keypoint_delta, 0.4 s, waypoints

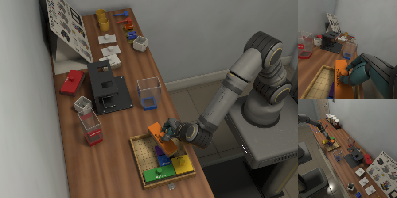R 47 972 642, -46 89 2, -1 -3 100, 5, tips 13 26 105, 13 50 106, 6 37 56. Base. Camera 1962, 0 77 64, 100 1 0

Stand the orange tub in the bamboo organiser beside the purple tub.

R547518517499499537511500525t501509498i501492498m500500501 B500500500
